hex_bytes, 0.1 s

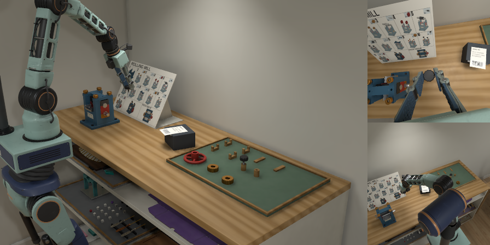R -274 573 2003, 27 91 32, 75 1 -66, 32. Base. Camera 830, 0 36 93, 100 1 0

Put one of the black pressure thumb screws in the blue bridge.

8186A57E082B81679BD49800800800
